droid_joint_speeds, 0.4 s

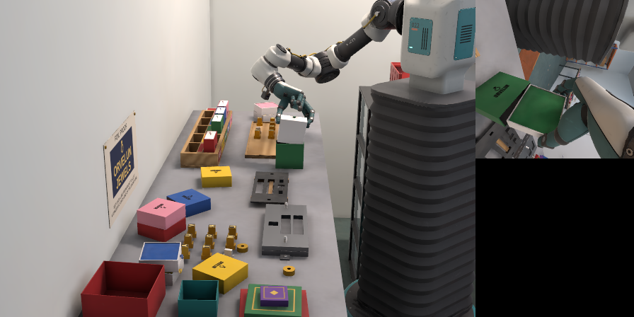R joints 6 49 112 109 -90 -138, 387 -225 161, 51 62 -59, -81 58 -9, 81, tips 14 -2 125, 23 94 125, 6 94 125, -10 43 56, -22 41 51. Torso joints 387. Base. Camera 1672 1266 738, -55 -77 -34, -81 58 0

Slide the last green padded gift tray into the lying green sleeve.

[-0.12, 0.07, -0.25, 0.34, 0.12, -0.48, 0.31, 0.000, 0.000, 0.000, 0.000, 0.000, 0.000, 0.000, 0.000, 0.000, 0.000, 0.000, 0.000, 0.000, 0.000, 0.000, 0.000, 0.000, 0.000, 0.000]
